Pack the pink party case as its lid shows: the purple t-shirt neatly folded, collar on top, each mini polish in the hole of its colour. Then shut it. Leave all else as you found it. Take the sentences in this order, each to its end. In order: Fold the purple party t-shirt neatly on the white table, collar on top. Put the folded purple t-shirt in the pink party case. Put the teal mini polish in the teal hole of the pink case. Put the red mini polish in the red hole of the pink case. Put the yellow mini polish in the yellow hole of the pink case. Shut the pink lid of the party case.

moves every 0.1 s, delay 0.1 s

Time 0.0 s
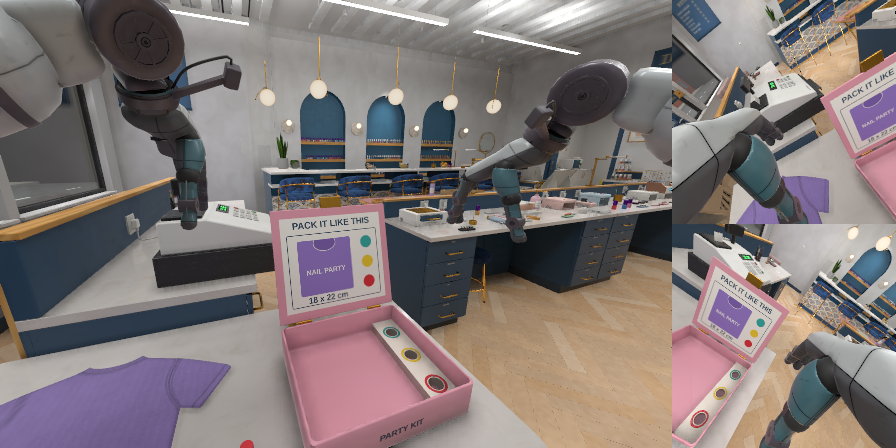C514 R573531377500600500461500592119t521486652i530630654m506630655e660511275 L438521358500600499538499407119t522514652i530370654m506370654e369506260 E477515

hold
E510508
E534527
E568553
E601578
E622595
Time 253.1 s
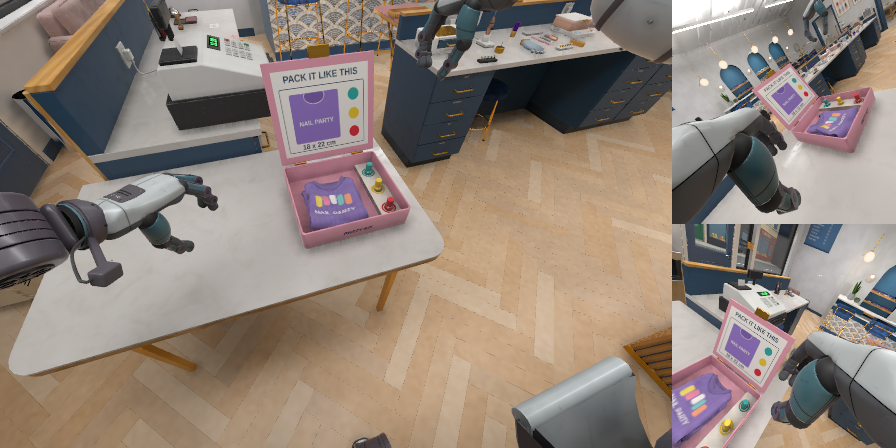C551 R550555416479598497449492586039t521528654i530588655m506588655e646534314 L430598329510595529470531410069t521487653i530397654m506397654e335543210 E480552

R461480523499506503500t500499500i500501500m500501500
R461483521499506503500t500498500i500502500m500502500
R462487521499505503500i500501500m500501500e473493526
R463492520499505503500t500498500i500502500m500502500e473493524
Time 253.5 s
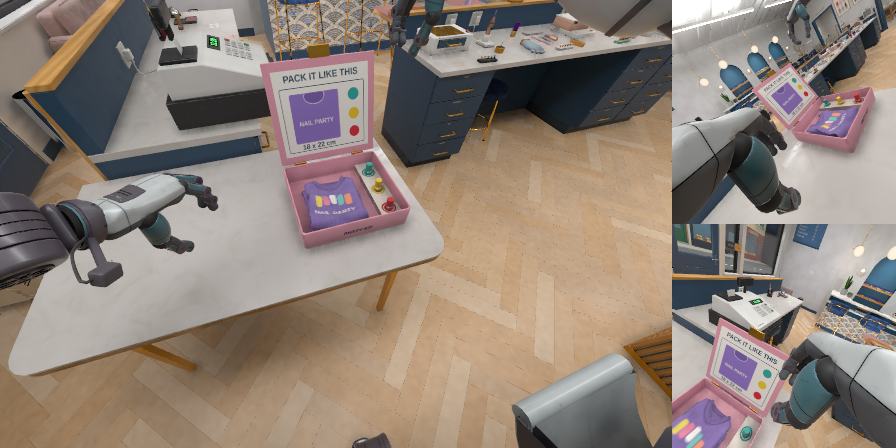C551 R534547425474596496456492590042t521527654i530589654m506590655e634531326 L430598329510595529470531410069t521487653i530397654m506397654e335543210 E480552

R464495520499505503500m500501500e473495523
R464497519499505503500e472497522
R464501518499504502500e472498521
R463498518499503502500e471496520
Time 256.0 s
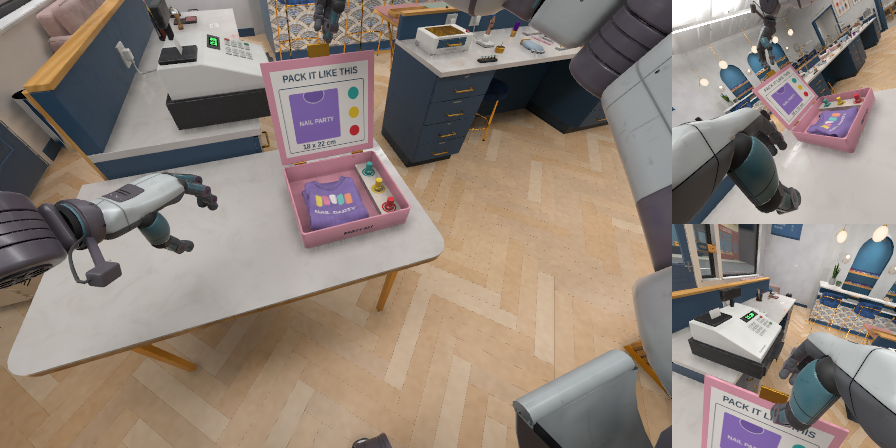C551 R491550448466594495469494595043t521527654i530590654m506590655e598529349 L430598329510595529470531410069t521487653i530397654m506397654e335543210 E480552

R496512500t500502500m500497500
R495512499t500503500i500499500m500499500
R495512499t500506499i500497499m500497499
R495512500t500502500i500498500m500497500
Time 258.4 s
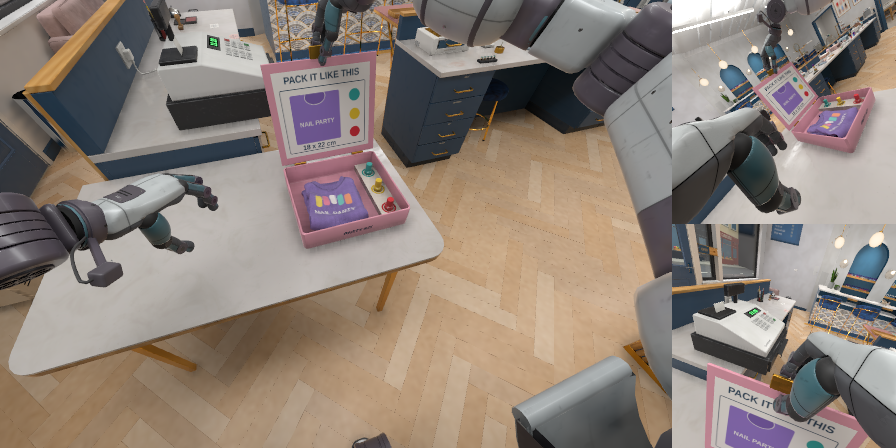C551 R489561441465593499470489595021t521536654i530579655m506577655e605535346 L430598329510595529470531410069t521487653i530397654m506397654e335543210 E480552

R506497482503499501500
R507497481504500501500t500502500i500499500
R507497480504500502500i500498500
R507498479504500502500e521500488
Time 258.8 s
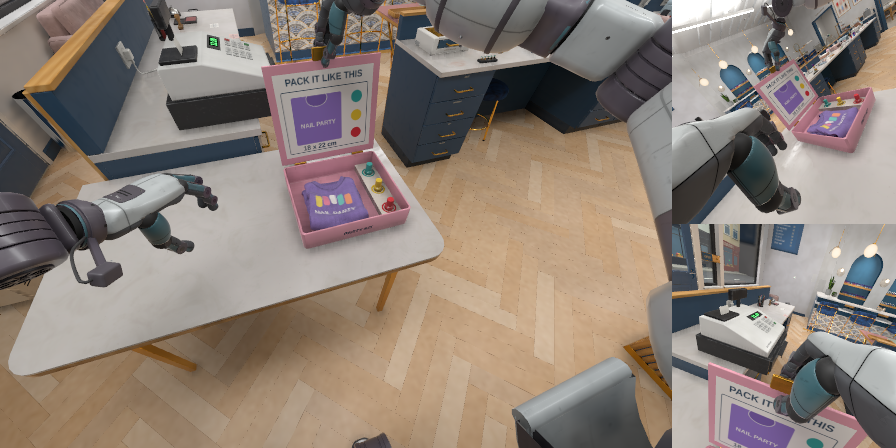C551 R491560434463593504470484594019t521539653i529579655m506577655e613536342 L430598329510595529470531410069t521487653i530397654m506397654e335543210 E480552

R507499479503500501500i500497500
R507500479503500501500i501497499
R506501478504499501500
R507502479504499502500
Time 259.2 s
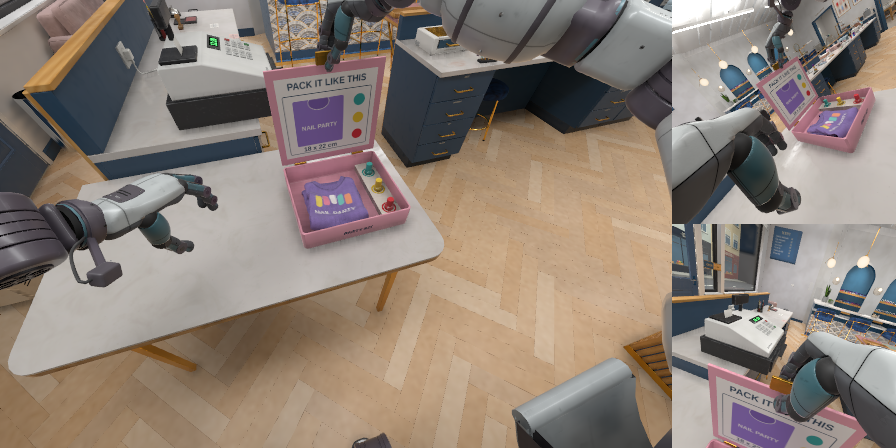C551 R494559426461592510470478593017t521539654i530576655m506577655e621536337 L430598329510595529470531410069t521487653i530397654m506397654e335543210 E480552

R507502479504500502500
R506502480503500501500
R506502480503500501500
R505503481503500501500e514500489
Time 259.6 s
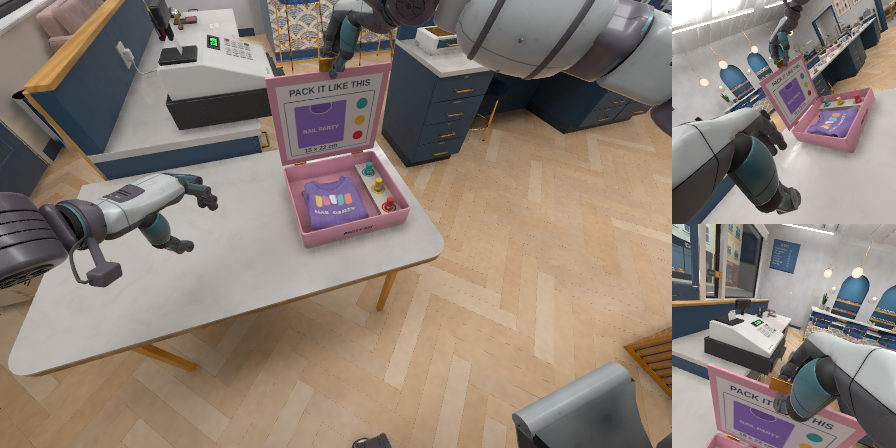C551 R497560418460590515471472591017t521539654i530576654m506577655e627538332 L430598329510595529470531410069t521487653i530397654m506397654e334543210 E480552

R506504483503500501500i499499500
R505503484503499501500
R505504485503499501500
R504504486502500501500
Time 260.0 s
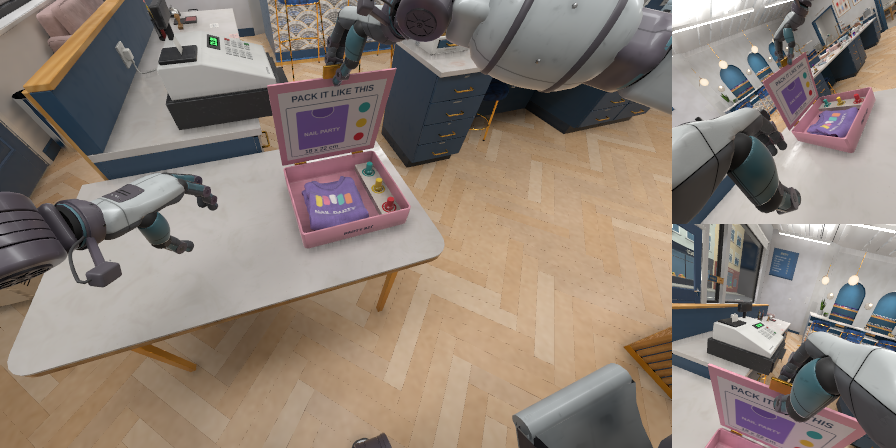C551 R499561410458589519471467590017t521539654i529576655m506577655e633538328 L430598329510595529470531410069t521487653i530397654m506397654e335543210 E480552

R504503488502500501500
R503503492i500500499
R501502496
Ri500501500
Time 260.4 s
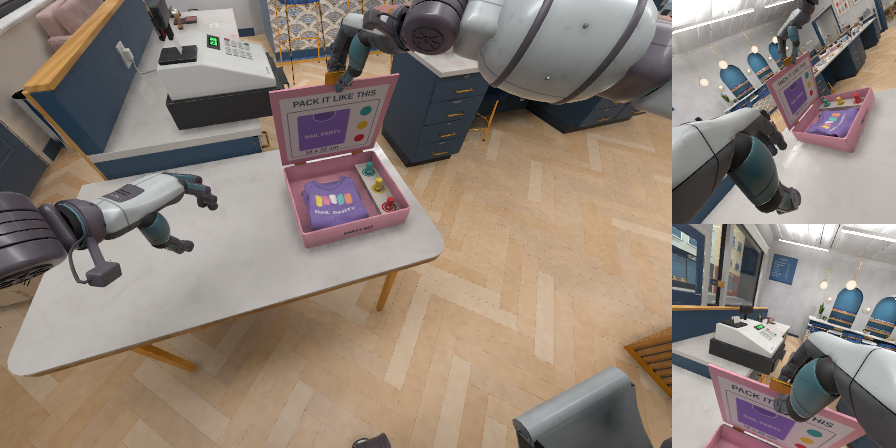C551 R500562408458588521471465589017t521539654i529576654m506577655e635539325 L430598329510595529470531410069t521487653i530397654m506397654e334543210 E480552

R500500500500500500500
hold
R500500500
hold
R501501497501500500500
R502502494
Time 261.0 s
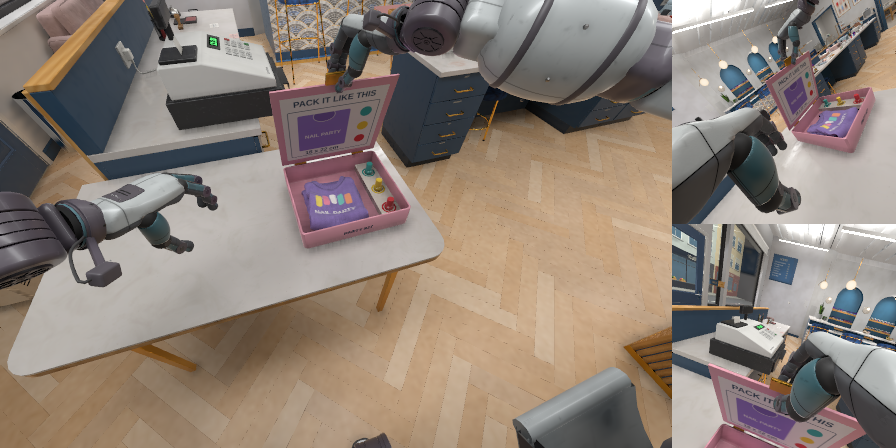C551 R500562407458588521471465589017t521539654i529577654m506577655e636539325 L430598329510595529470531410069t521487653i530397654m506397654e335543210 E480552

R503503491502500501500
R503503489502500501500
R504505487503500501500
R504506486503500501500
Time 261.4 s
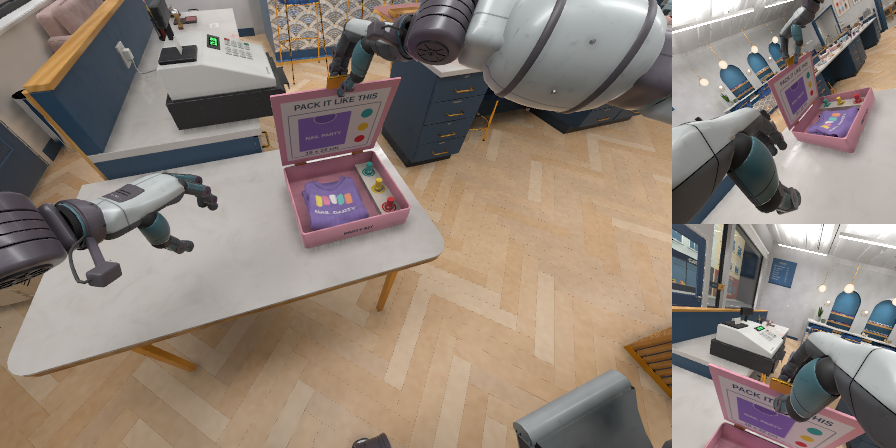C551 R501564403457587524472462588017t521539654i529577654m506577655e638541322 L430598329510595529470531410069t521487653i530397654m506397654e335543210 E480552

R505507486503500501500
R505507485503500501500
R505509483503500501500e511500488
R506509483503500501500
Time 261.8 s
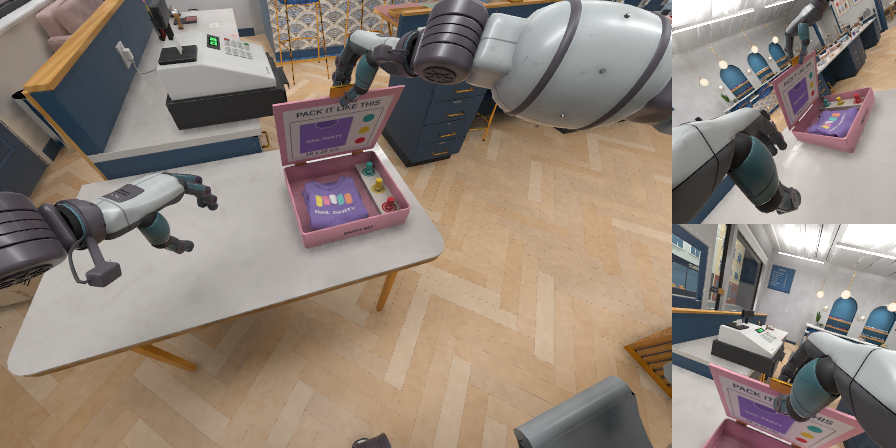C551 R503567396455585528473457586017t521539654i529577654m506577655e643542318 L430598329510595529470531410069t521487653i530397654m506397654e335543210 E480552

R505510482504499501500
R506511482504500501500
R506512481504500502500
R506513481504500502500
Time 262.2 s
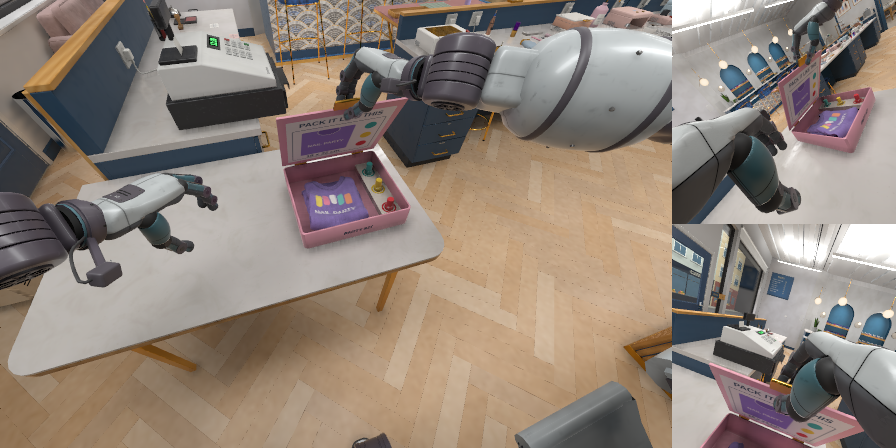C551 R506571389453582533474451583017t521539654i529577654m506577655e647543312 L430598329510595529470531410069t521487653i530397654m506397654e335543210 E480552

R506515481504499501500
R506516481505500501500
R506516481505500502500
R506517481505500502500
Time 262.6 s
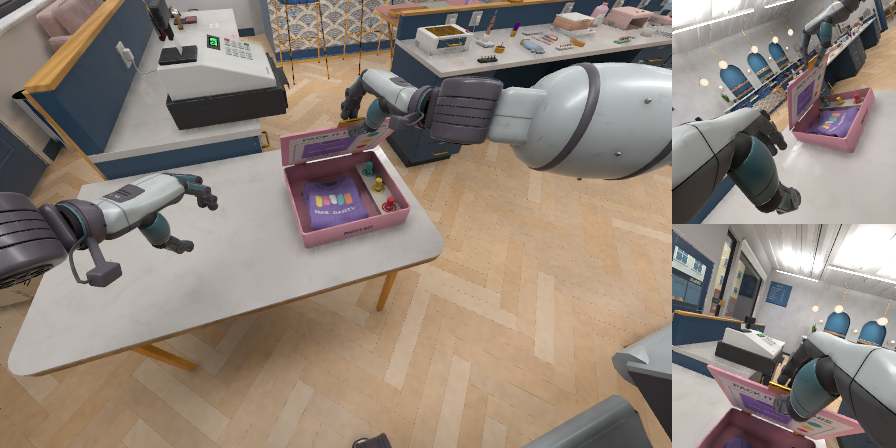C551 R508577382452579538475446580017t521539654i529577654m506577655e651545306 L430598329510595529470531410069t521487653i530397654m506397654e335543210 E480552

R506518481505500502500
R506520482505500501500
R506521482504500501500
R505521483504500501500
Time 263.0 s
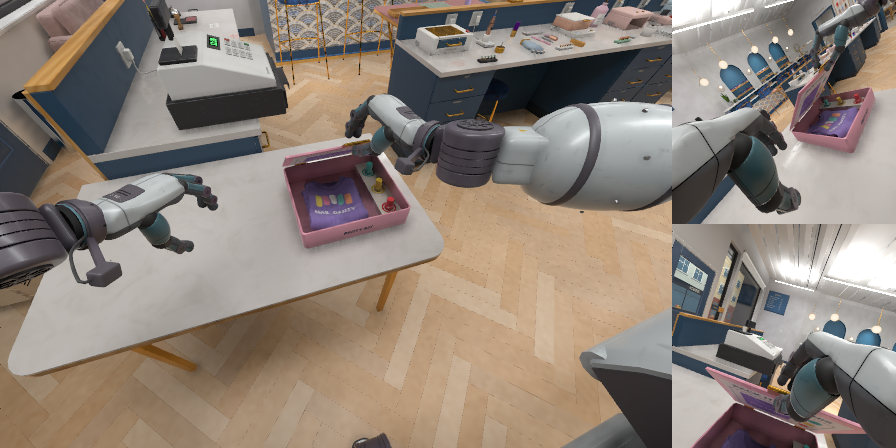C551 R510584375451575544476440576017t521539654i529577654m506577655e655547301 L430598329510595529470531410069t521487653i530397654m506397654e335543210 E480552

R505521483505500502500
R505522484505500502500
R505523485505499502500
R504523486505499502500
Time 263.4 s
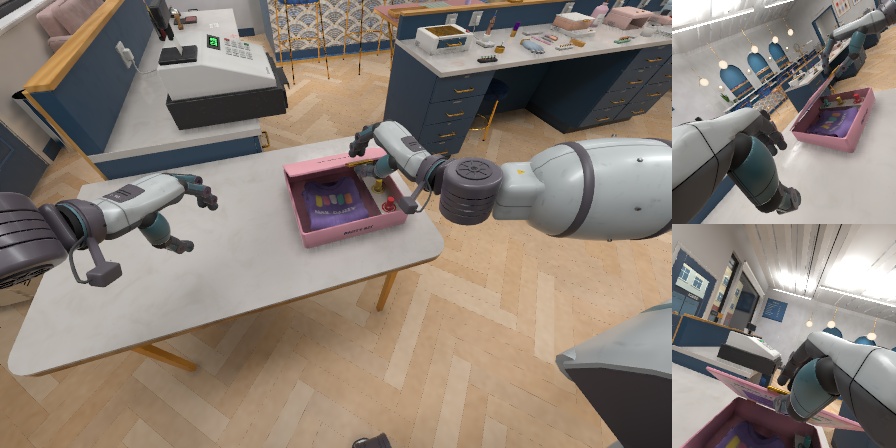C551 R513594368448570549477433571017t521539654i529577654m506577655e656549298 L430598329510595529470531410069t521487653i530397654m506397654e335543210 E480552

R504523487505500501500
R503523488505500501500e499507500
R503524489504500502500e499506501
R503523490504500502500
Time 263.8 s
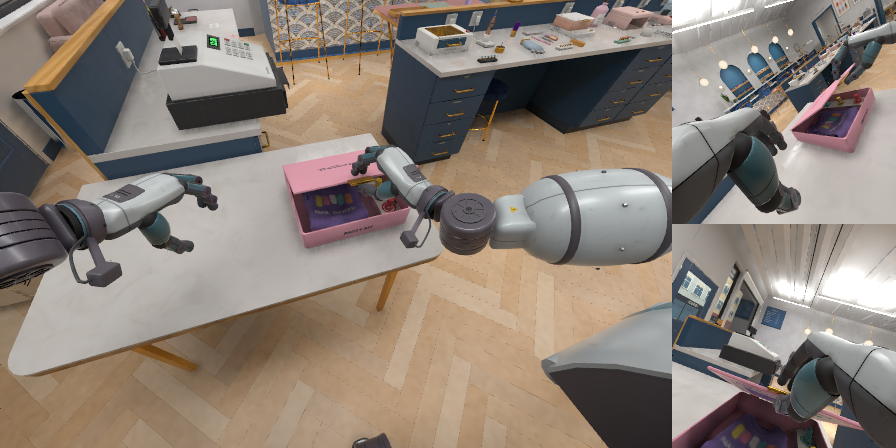C551 R514602364447566554479428566017t521539654i529577654m506577655e656552297 L430598329510595529470531410069t521487653i530397654m506397654e335543210 E480552

R503523490504500501500
R503523491505500501500t500500499
R502523492505500501500
R502522493504500501500
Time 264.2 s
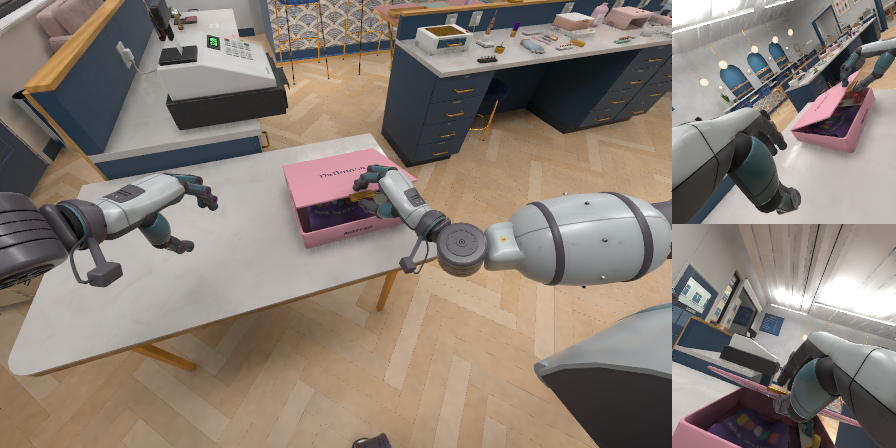C551 R515611361446561558480424561017t521539653i529577654m506577655e655557298 L430598329510595529470531410069t521487653i530397654m506397654e335543210 E480552

R502521495503500501500
R502520495503500501500t500501500
R501519496504500501500
R501518497504500501500
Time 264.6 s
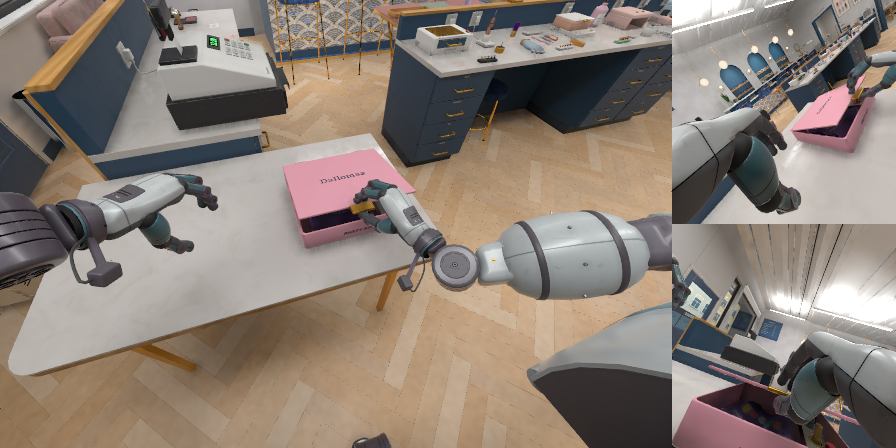C551 R516619359445557561481420558018t521539653i529577654m506577655e654562299 L430598329510595529470531410069t521487653i530397654m506397654e335543210 E480552

R501517497503500501500
R500516497502500501500
R500514498502500501500
R501513499502500501500e494507505
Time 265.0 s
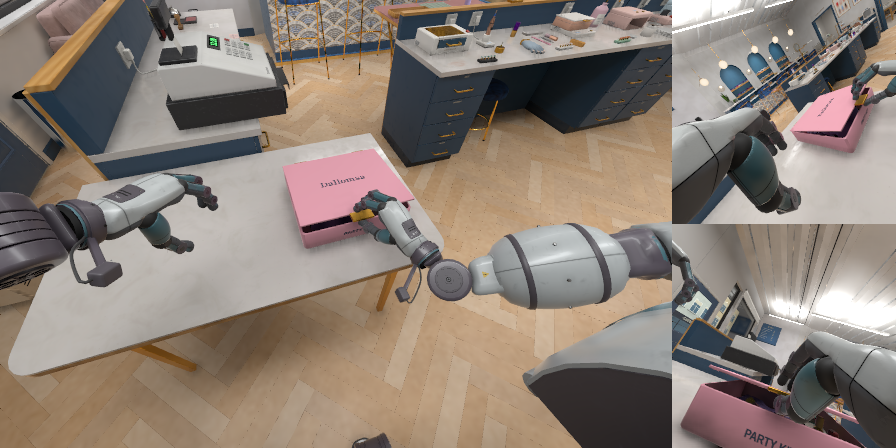C551 R516626358444554563483418554017t521539653i529577654m506577655e652566299 L430598329510595529470531410069t521487653i530397654m506397654e335543210 E480552

R500511499502500501500
R500508499502500500500
R500505499501500500500
hold
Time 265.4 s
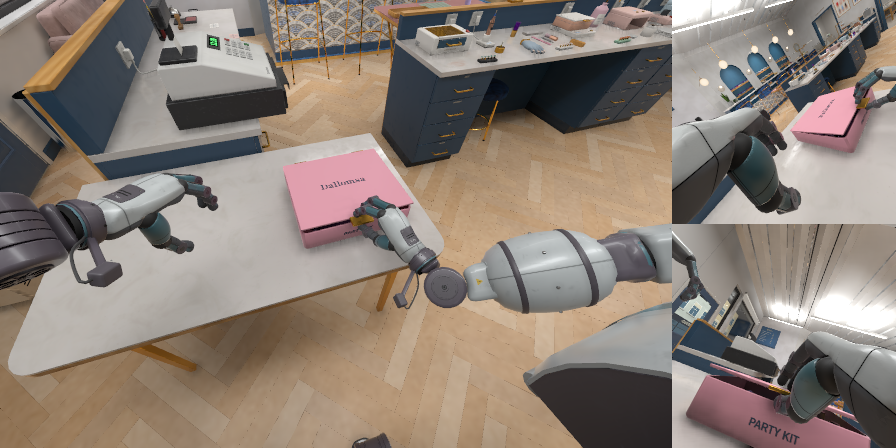C551 R516629357444552564483416552017t521539653i529577654m506577655e650568301 L430598329510595529470531410069t521487653i530397654m506397654e335543210 E480552

hold
hold
R500501501
R500502501
R500504501
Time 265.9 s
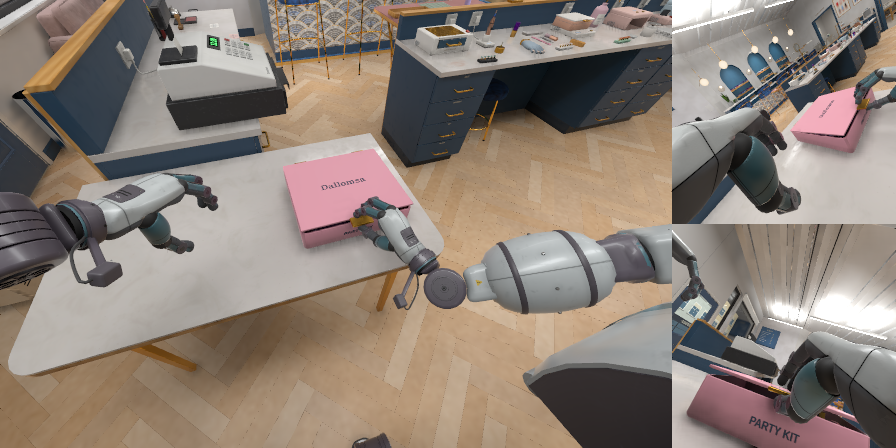C551 R516629357444551565483416552017t521539653i529577654m506577655e650569301 L430598329510595529470531410069t521487653i530397654m506397654e335543210 E480552

R500504500
R500505500
R500505501
R500506501
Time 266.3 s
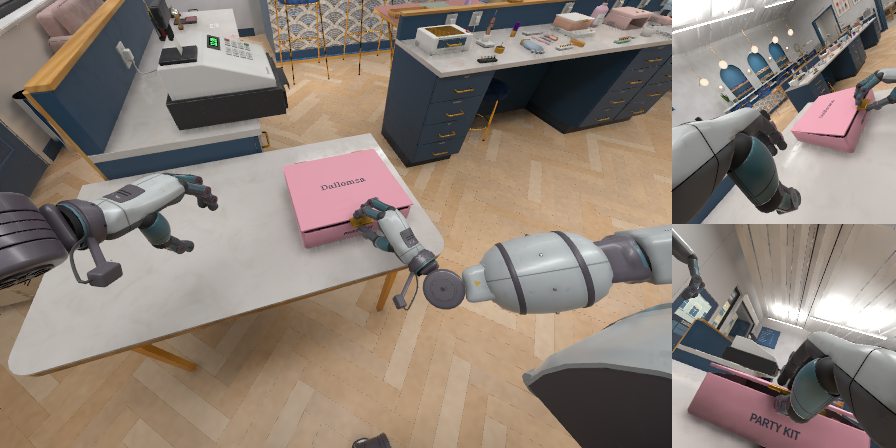C551 R516631358443551565483416552018t521539653i529577654m506578655e650570301 L430598329510595529470531410069t521487653i530397654m506397654e335543210 E480552

R499507502m500498499
R499508502m500496499
R499508502
R500508501m500493498
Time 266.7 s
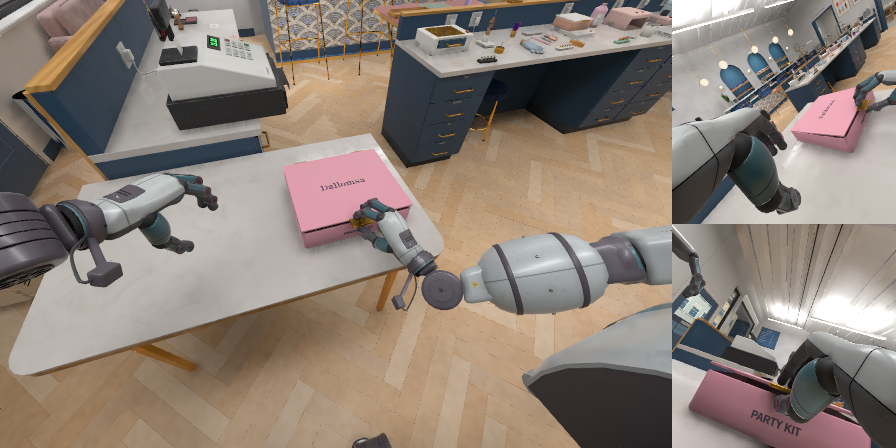C551 R516632358443551565484416551019t521539653i529577654m506581655e649571302 L430598329510595529470531410069t521487653i530397654m506397654e335543210 E480552

R500509502i501500500m500492498
R499509502m500491497
R499509502m500490497
Ri500499500m500489497
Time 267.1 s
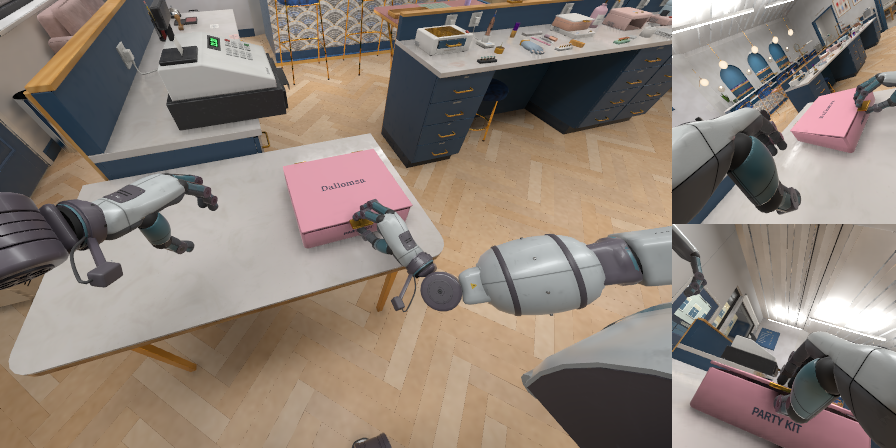C551 R516634358444550565484415551019t521540653i530577655m506581655e649572302 L430598329510595529470531410069t521487653i530397654m506397654e335543210 E480552

Rm501488497
hold
Rm501488496
Rm500488496
Rt500498500i500502500m500489496
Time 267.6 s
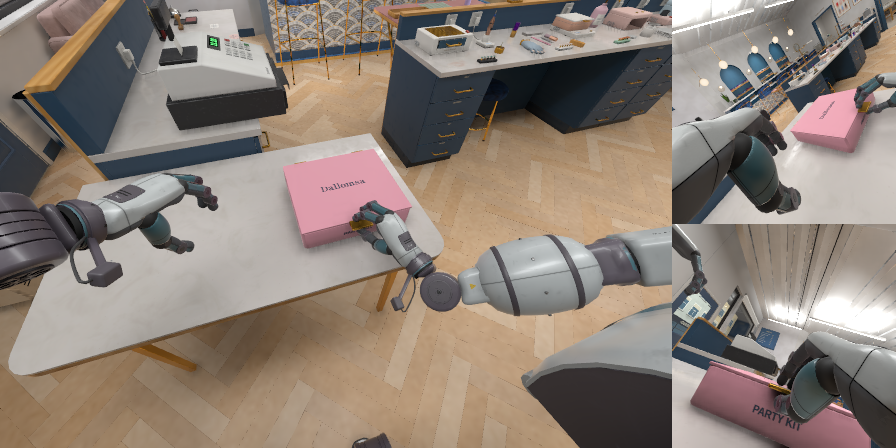C551 R516634358444550565484415551018t521539653i530577655m506579655e649572302 L430598329510595529470531410069t521487653i530397654m506397654e335543210 E480552

hold
R500504501t500497500i500503500m500491496
hold
R500503500t500497500i500503500m500493496
R500503499m500494496
Rt500497500i500503500m500495496
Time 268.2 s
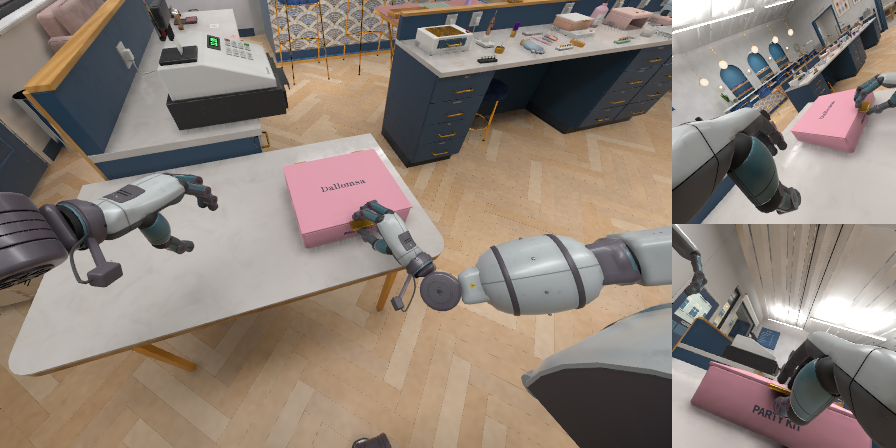C551 R516634358444551565483416551025t521535653i530581655m506580654e649572302 L430598329510595529470531410069t521487653i530397654m506397654e335543210 E480552

R501502498t500497500i500503500m500497496
R502501497t500497500i500503500m500497497
R502500496t500496500i500504500m500500498
R504500494m500501500
